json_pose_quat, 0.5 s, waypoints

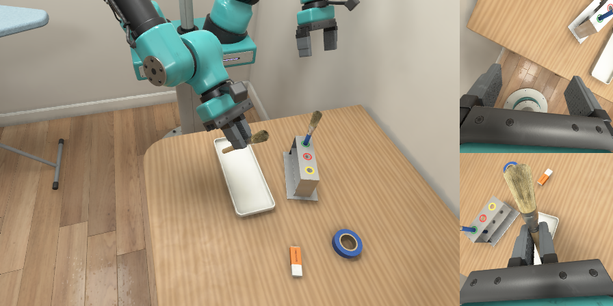R 720 -42 973, 66 32 -68, 41 -91 -2, 12. L 465 277 988, 54 7 -84, 26 -96 9, 94. Camera 1055 -198 1390, -58 23 -78, 31 95 5
{"right": {"position": [0.720, -0.042, 0.973], "rotation": [0.096, -0.896, -0.189, -0.389], "gripper": 0.012}, "left": {"position": [0.465, 0.277, 0.988], "rotation": [0.007, 0.949, 0.141, 0.282], "gripper": 0.094}}

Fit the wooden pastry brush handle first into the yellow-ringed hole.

{"right": {"position": [0.747, 0.069, 0.990], "rotation": [0.233, -0.745, -0.289, -0.555], "gripper": 0.000}, "left": {"position": [0.465, 0.277, 0.989]}}
